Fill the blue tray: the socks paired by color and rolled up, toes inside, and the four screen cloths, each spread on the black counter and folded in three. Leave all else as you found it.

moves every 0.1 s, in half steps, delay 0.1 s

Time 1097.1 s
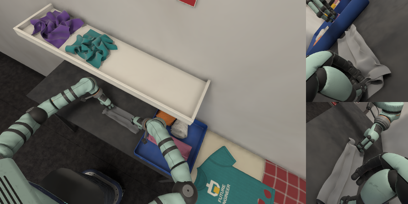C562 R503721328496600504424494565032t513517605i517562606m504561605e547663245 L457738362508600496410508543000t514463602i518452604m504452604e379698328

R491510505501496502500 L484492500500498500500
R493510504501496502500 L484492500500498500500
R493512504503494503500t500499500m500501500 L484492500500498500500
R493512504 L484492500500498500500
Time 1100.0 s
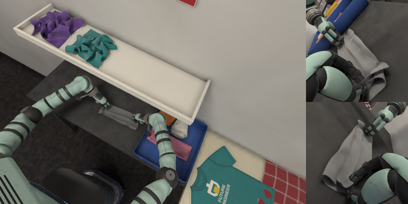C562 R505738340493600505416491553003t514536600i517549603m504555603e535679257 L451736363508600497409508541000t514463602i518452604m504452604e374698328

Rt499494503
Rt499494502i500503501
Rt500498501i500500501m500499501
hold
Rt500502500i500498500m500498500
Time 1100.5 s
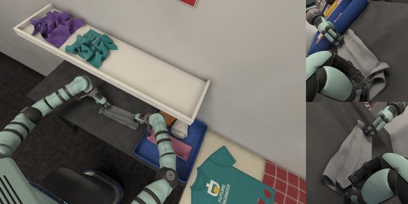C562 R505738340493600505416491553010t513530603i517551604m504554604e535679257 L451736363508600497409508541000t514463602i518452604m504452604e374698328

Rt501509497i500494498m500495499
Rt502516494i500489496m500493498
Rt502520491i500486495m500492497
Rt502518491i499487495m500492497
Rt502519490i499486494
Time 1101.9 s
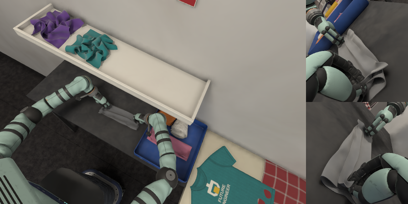C562 R505738340493600505416491553000t513538601i518547604m503546603e535679257 L451736363508600497409508541000t514463602i518452604m504452604e374698328

Rm501493497
R500496497e497494505 L500496497
R498488494i498481491 L502488496
R496478493499500498500 L502482496
R496470493 L502478496501498502500
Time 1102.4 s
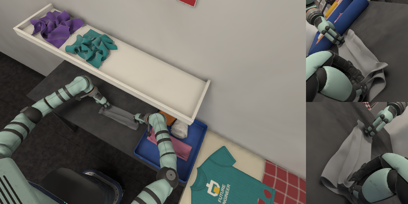C562 R505737339493600505416492553000t513538602i519547605m504545604e536676257 L452735363508600497409508541000t514463602i518452604m504452604e374697328

R495466491499500498500t503521488m500493497 L503476495
R496464485t503521488 L502470490500500503500
R496460480499502498500 L501462486500500503500
R496458477 L501460483501498502500
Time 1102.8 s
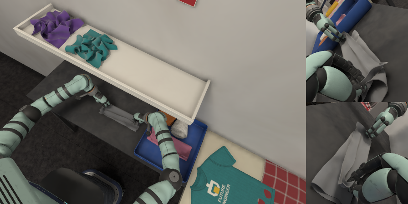C562 R504730337494600504416493554000t513539602i520546604m504544604e539672254 L452729361506600497409507540000t514463602i518452604m504452604e373695329

R495458478 L501460483
R495458478499502498500 L500458484
R496462480t503521488 L500460484501500502500
R497476487 L499476490
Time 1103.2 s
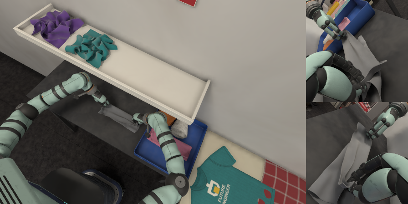C562 R503721333496600503417495555000t513539602i520546604m504543604e543666250 L453721358505600498408506539000t514463602i518452604m504452604e371691331

hold
R499496498
hold
hold
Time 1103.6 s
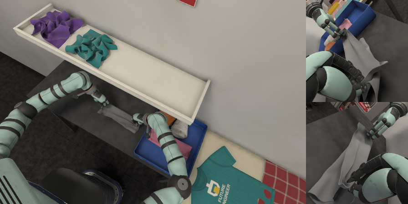C562 R503719332496600503417495555000t513539602i520546604m504543604e544665250 L453719358505600498408505539000t514463602i518452604m504452604e371691331

hold
hold
R500514500e494506508 L500514500
R501532502 L503530503
R503536503 L501536504
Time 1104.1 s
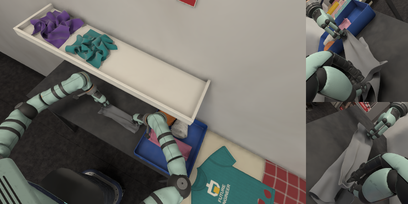C562 R503723333495600503417495555000t513539602i520546604m504543604e543667251 L453723358505600498408505539000t514463602i518452604m504452604e372693330

R503536503 L503536503
R500528500 L501528502500498500500
R499520496 L499520498
R499516496 L497518497
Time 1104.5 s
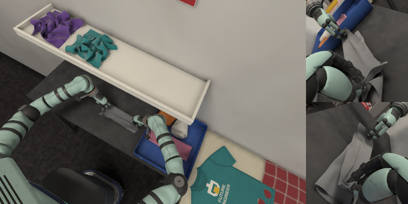C562 R504730333495600503417495555000t513539602i520546604m504543604e542670252 L453729359505600498408505539000t514463602i518452604m504452604e373695329

R497516497 L499518498
R497518497 L500518497
R499518496i496483492 L500516497
R499508496t502514493i497488495m500497498 L499508498
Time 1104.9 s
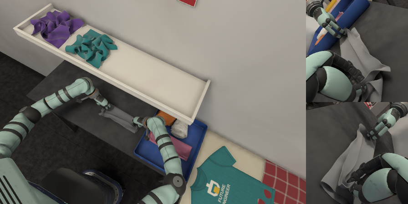C562 R504735333495600503417495555000t513539602i520546604m504543604e541674251 L454735359505600498408505539000t514463602i518452604m504452604e373698327

Rt501501500i498497499m500503501
Rt500491503i499504501m500506502
Rt500489503i498504501m500507502
Rt501488502i498504500
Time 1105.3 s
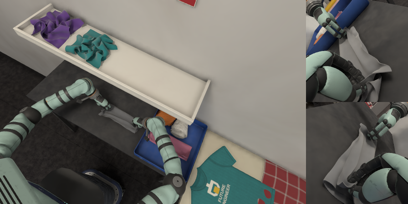C562 R504735332496600503417495555002t513533604i519548605m504548605e541674251 L453735359505600498408505539000t514463602i518452604m504452604e373698327

Rt500494501i499502500
Rt500498500
Rt500499500i500502500m500502500
Rt500497500i500504500m500504500
Rm500504500
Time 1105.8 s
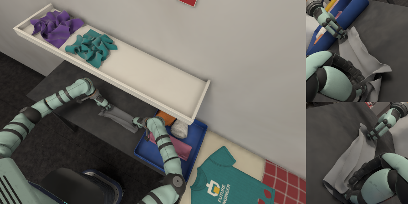C562 R504735333496600503417495555012t513527605i518552605m503552605e541674251 L453735359505600498408505539000t514463602i518452604m504452604e373698327

Rt500497500
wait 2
Rt500498500i500502500m500502500
Rt500495500i500505500m500505500
R500496497
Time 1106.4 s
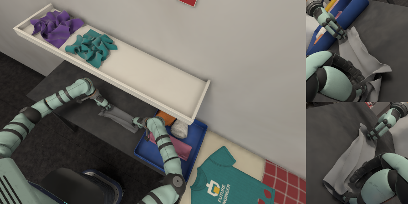C562 R504735333496600503417495555019t513523604i518555605m503555605e541674251 L453735359505600498408505539000t514463602i518452604m504452604e373698327

hold
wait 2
Rt500498500i500502500m500502500
Rt500495500i500504500m500504500
Rt500496500i500504500m500504500
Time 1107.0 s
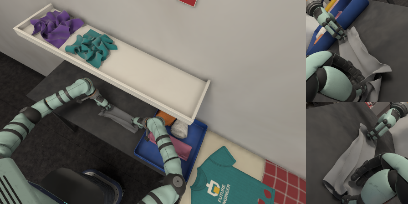C562 R504735332496600503417495555030t512518604i518561605m503561605e541674251 L453735359505600498408505539000t514463602i518452604m504452604e373698327

hold
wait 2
R499494498t500498500i500501500m500501500
R496486498
R494480500i500502500m500502500
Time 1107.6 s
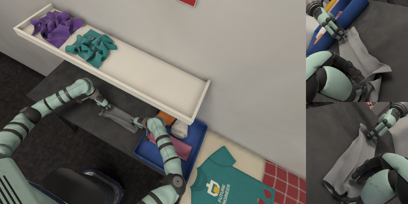C562 R504735333495600503417495555036t512515604i518564605m503564606e541674251 L453735359505600498408505539000t514463602i518452604m504452604e373698327

R494476500t501498500i500502500
R494474500i500502500m500502500
R494474500t500498500i500502500m500502500
R494476500
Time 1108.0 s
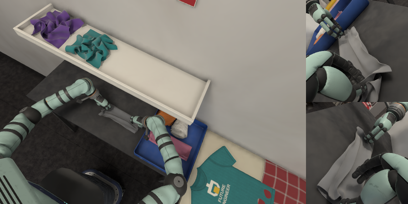C562 R503730333496600503417495555040t513513604i518566605m503566606e542672251 L453735359505600498408505539000t514463602i518452604m504452604e373698327

R496484498
Rt500499500
hold
R499498498
R499500498t500501500i500499500m500499500
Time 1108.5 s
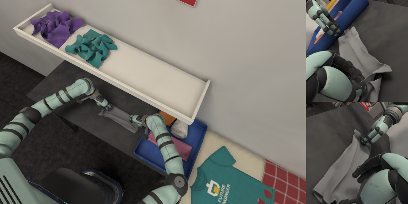C562 R502728333496600503417495555043t513512604i518567605m503567606e542670251 L453735359505600498408505539000t514463602i518452604m504452604e373698327

R499508496501500502500 Lt501488495i499512496
R499516493503500503500t500502500i500498500m500498500e499512498 Li499511496
R502520493503500503500t500505500i500497500
R502522493503500503500t500502500i500499500 Li499511496
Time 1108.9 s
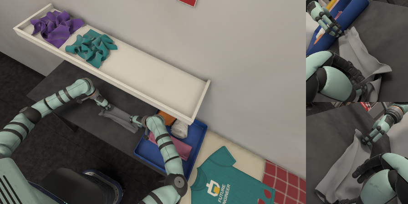C562 R502730333494600504417493555041t513512605i518566605m503566606e542671251 L453735359505600498408505539000t514463602i518452605m504453604e373698327

R499518496
R497514497t500499500
R499514498
R500512497
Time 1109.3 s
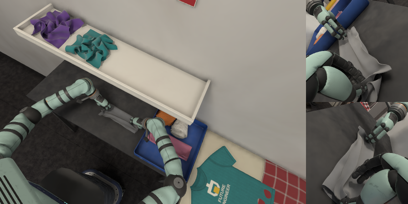C562 R502735332493600505417491555038t513515605i518565605m503565606e542675250 L453735359505600498408505539000t514463602i518452605m504453604e373698327

R500512497
R499512498t500502500i500498500m500497500
R499506498t500506499i500496499m500497499
Rt501513498i500492499m500496499 L500498497
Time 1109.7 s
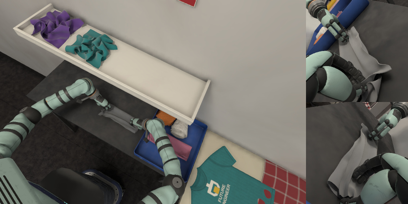C562 R502738332493600505417491555038t513514605i518564605m503564606e541677251 L453735359505600498408505539000t514463602i518453605m504453604e373698327

Rt501520496i500488498m500494498 L503498497
R499502498t502519496i500489498m500494499
Rt501514496i500491498m500494499
R499498496t501509497i500493498m500494499 L502496496
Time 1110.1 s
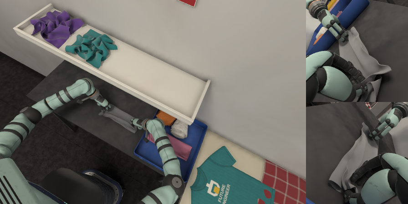C562 R503738332493600505417491555013t514530602i518554604m503558604e541677251 L454735359505600498408505539000t514463602i518453605m504453604e374698327

Rt500507498i500493498m500495499
Rt500506499m500496500
Rt501505499i499494499m500496500 L503498497
Rt501506499
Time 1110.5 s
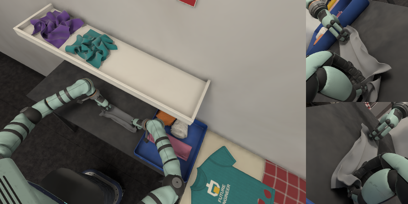C562 R502738332493600505417491555004t514535600i518550603m503554603e541677250 L454735358505600498408505539000t514463602i518453605m504453604e374698327

Rt501507498i499493499m500495499 L502496496
Ri500493498
Rt501508497i500492498m500494499
Rt501509497i500491497 L502498499
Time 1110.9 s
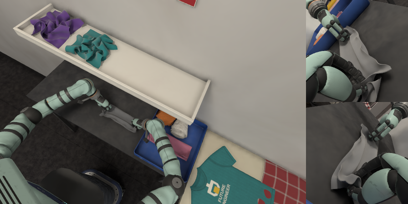C562 R502738332493600505417491555002t514535601i517549604m503552604e541677250 L455735358505600498408505539000t514463602i518453605m504453604e374698327

L503498497
R502502496t501510496m501495498
Ri499491497 L503496497
L503496497
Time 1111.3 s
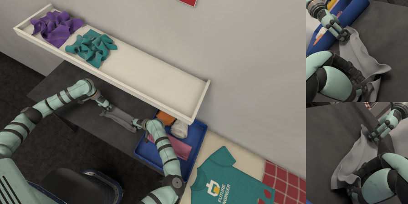C562 R502738332493600505417491555002t514535602i518549604m504550604e541677250 L455735358505600498408505539000t514463602i518453605m504453604e375698327

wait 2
Ri500490497m500495499
hold
Rt501511496
Ri499490496m500494498
R503500497 L500496497
R503488497t501512495 L497488497
R502476496499500498500i500489496 L496480498499500498500
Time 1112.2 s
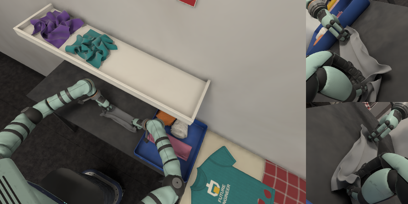C562 R503737332493600505417491555001t514535602i517548605m504549604e541676250 L456735358505600498408505539000t514463602i518453605m504453604e374698328

R500466497t501512495 L494476500
R500462497499500498500 L493476498500500497500
R498462494497500497500m500495498 L492472494
R495462491 L492468491500500500500
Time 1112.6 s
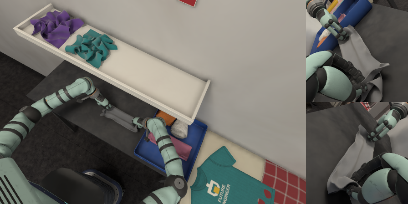C562 R503732332494600504417492555000t514535602i518548605m504548604e542673250 L455731358506600498408506539000t514463602i518453605m504453604e373697328

R495462491499500498500t501513495e506472500 L495466491500500503500
R495466491499500498500 L495468491
R498478494 L495480494
L497492497
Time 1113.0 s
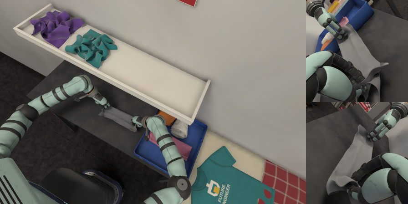C562 R502724330495600503417494555000t514535603i518548605m503548604e544667249 L454724356505600498408506538000t514463602i518452605m504453604e371694330

hold
hold
Ri498488495
hold
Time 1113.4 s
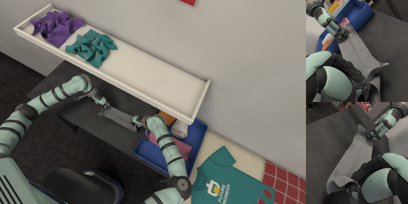C562 R502724330495600503417495555000t514535603i518548605m503548604e544666249 L453724356505600497408506539000t514463602i518452605m504453604e371694330

R497484490 L497484490e503502500
R494462474 L495462475
R493448464 L493448464
R493444461 L491444461
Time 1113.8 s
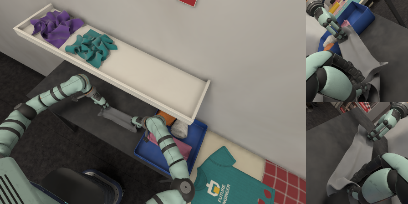C562 R502719327496600503417495555000t513536603i516548605m503548604e546664247 L453719353505600498408506538000t514463602i518453605m504453604e369693330

R493448461 L492448460501500502500
R497454459497500500500 L497454459
R499458459 L499458459498498501500
R501460457499500498500 L498460457500498503500
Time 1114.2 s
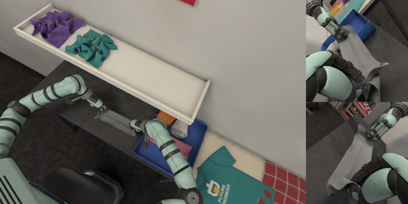C562 R501708318496600503417495555000t513536603i516548605m503548604e550657240 L452708344504600499408504538000t514463602i518453605m504453604e365689332

R500470466 L499470464
R499484483 L499484483
hold
R498498501497498500500
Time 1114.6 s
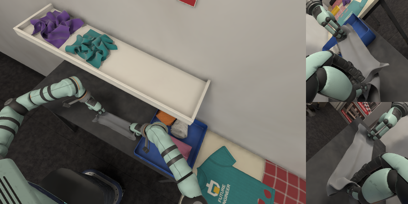C562 R501704313497600503417496555000t513535603i516548605m503548604e552653235 L452703339503600499407503538000t514463602i518453605m504453604e364686333

hold
R499496498500500500500
R499496496
hold
